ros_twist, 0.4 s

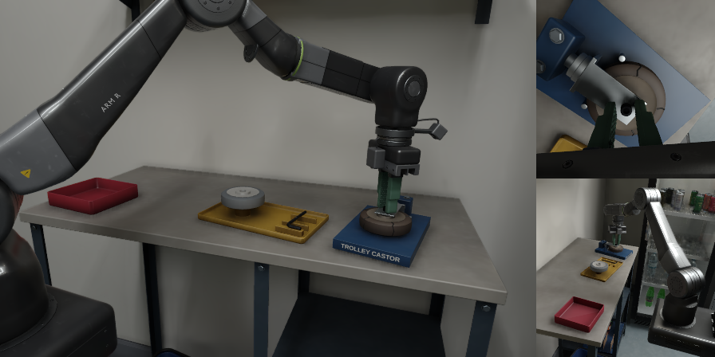R 519 -494 75, 0 0 -100, -81 -58 0, 21. Base. Camera -221 -540 324, 89 36 -27, 38 -92 2

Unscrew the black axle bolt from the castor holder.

twist: {linear: {x: -0.001, y: 0.000, z: 0.000}, angular: {x: 0.00, y: 0.00, z: -1.36}}
gripper: {position: 0.021}
cmd_vel: {linear: {x: 0.000, y: 0.000}, angular: {z: 0.000}}
